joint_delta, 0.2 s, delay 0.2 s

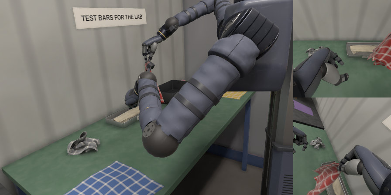R joints -10 117 8 130 79 -26 39, 475 -265 369, 19 9 -98, 89 40 21, 0, tips 15 41 126, 16 56 127, 6 45 63, -10 43 56, -22 42 51. L joints 41 25 -62 114 26 -62 80, 477 -71 195, -7 -60 -80, -99 11 0, 17, tips 15 -25 125, 15 -69 125, 6 -44 75, -10 -40 66, -22 -39 60. Torso joints 808. Base. Camera 156 809 530, 29 -90 -31, -96 -28 -9

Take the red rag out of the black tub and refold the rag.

R498499500500495500503500t501520493i503481493m500500500r500500500l500500500 L440392498489304428655499t500500499i500500500m500500500r500500500l501500499 T501 B500500500
